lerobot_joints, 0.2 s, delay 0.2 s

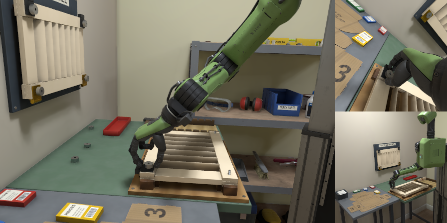R joints -19 41 105 -79 80, 331 -460 63, -8 -5 -100, 42 -91 1, 31, tips 15 24 125, 24 69 125, 6 70 125, -10 40 66. Torso joints 859. Base. Camera 850 -65 364, -82 -53 -23, -55 83 4
{"j1.pos": -19.3, "j2.pos": 40.7, "j3.pos": 105.1, "j4.pos": -79.1, "j5.pos": 79.8, "grip.pos": 32, "thumb_x.pos": 14.7, "thumb_y.pos": 23.7, "thumb_z.pos": 124.6, "index_x.pos": 23.6, "index_y.pos": 69.3, "index_z.pos": 125.1, "middle_x.pos": 6.3, "middle_y.pos": 69.7, "middle_z.pos": 125.3, "ring_x.pos": -9.9, "ring_y.pos": 40.2, "ring_z.pos": 66.3, "t1.pos": 859.5, "forward.pos": 0.0, "left.pos": 0.0, "turn_left.pos": 0.0}

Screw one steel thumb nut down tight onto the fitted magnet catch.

{"j1.pos": -19.4, "j2.pos": 40.7, "j3.pos": 104.9, "j4.pos": -77.8, "j5.pos": 76.4, "grip.pos": 31, "thumb_x.pos": 15.1, "thumb_y.pos": 24.4, "thumb_z.pos": 124.2, "index_x.pos": 24.3, "index_y.pos": 70.1, "index_z.pos": 125.2, "middle_x.pos": 6.3, "middle_y.pos": 69.4, "middle_z.pos": 125.4, "ring_x.pos": -9.9, "ring_y.pos": 40.2, "ring_z.pos": 66.6, "t1.pos": 859.4, "forward.pos": -0.2, "left.pos": 0.0, "turn_left.pos": 0.0}
